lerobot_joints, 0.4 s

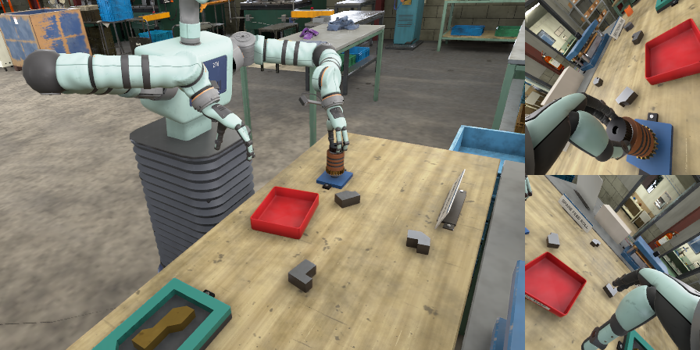R joints 101 104 -84 133 -125 71 -140, 450 -307 227, 0 0 -100, 100 0 0, 81, tips 13 -10 103, 18 89 104, 3 90 105. L joints 81 47 -68 100 81 -69 56, 552 41 114, -1 0 -100, -79 61 1, 33, tips 13 -17 104, 18 -63 105, 3 -62 105. Torso joints 212. Base. Camera 970 -908 594, -52 71 -48, 82 56 -6
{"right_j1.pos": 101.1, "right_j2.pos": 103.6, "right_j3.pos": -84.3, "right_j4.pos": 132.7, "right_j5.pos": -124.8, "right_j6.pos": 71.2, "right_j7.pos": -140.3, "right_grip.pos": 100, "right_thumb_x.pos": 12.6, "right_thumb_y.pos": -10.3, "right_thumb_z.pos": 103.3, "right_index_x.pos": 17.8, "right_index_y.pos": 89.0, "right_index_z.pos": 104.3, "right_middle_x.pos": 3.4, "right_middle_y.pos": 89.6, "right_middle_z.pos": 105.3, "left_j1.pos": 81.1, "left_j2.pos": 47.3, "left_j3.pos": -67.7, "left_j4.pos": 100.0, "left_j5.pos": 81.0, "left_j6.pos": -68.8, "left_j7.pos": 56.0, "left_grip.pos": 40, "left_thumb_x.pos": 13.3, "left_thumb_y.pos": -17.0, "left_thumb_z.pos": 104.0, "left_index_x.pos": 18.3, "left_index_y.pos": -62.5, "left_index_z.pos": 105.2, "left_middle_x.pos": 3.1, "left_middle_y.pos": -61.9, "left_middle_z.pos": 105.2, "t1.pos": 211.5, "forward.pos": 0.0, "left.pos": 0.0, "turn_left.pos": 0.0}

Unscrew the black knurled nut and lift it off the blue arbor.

{"right_j1.pos": 101.1, "right_j2.pos": 103.6, "right_j3.pos": -84.3, "right_j4.pos": 132.7, "right_j5.pos": -124.8, "right_j6.pos": 71.3, "right_j7.pos": -140.3, "right_grip.pos": 100, "right_thumb_x.pos": 12.6, "right_thumb_y.pos": -10.3, "right_thumb_z.pos": 103.3, "right_index_x.pos": 17.8, "right_index_y.pos": 89.0, "right_index_z.pos": 104.3, "right_middle_x.pos": 3.4, "right_middle_y.pos": 89.6, "right_middle_z.pos": 105.3, "left_j1.pos": 90.0, "left_j2.pos": 37.6, "left_j3.pos": -76.5, "left_j4.pos": 98.9, "left_j5.pos": 83.0, "left_j6.pos": -105.8, "left_j7.pos": 128.8, "left_grip.pos": 22, "left_thumb_x.pos": 13.6, "left_thumb_y.pos": -26.3, "left_thumb_z.pos": 102.2, "left_index_x.pos": 17.8, "left_index_y.pos": -55.2, "left_index_z.pos": 104.1, "left_middle_x.pos": 3.3, "left_middle_y.pos": -56.2, "left_middle_z.pos": 103.6, "t1.pos": 211.5, "forward.pos": 0.0, "left.pos": 0.0, "turn_left.pos": 0.0}
